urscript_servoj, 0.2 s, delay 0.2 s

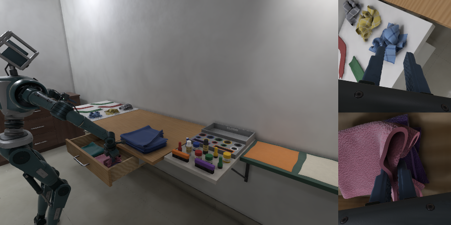R joints 49 78 -94 72 -53 42 -30, 360 -513 758, 18 32 -93, 1 -95 -32, 11. L joints 109 84 -131 135 20 -40 -171, 452 282 1002, 79 -18 -58, -61 -29 -74, 29. Torso joints 441. Base. Camera -163 -1512 1403, 71 64 -29, 67 -74 -1
servoj([0.8605, 1.3619, -1.6432, 1.2572, -0.9172, 0.7359, -0.5200]) # right
rq_move(229) # right
servoj([1.8941, 1.4615, -2.2948, 2.3569, 0.3424, -0.6941, -2.9928]) # left
rq_move(187) # left
set_torso([0.441])
set_base([0.000, 0.000, 0.0000])

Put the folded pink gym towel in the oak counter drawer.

servoj([0.8463, 1.3488, -1.6366, 1.2274, -0.8860, 0.7449, -0.5528]) # right
rq_move(235) # right
